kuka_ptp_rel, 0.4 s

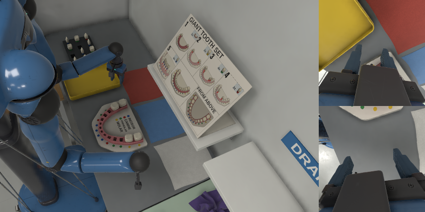R joints 27 -11 117 21 -114 -106, 340 -264 139, 2 36 -93, 100 -5 0, 94. L joints 7 0 103 0 -103 38, 431 258 104, 0 -1 -100, 71 -71 1, 46. Torso joints 772. Base. Camera 163 -695 1252, 30 50 -81, 92 -38 10

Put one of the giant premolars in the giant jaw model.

L: PTP_REL {A1 13.59, A2 1.59, A3 -2.03, A4 0.08, A5 0.53, A6 0.78}
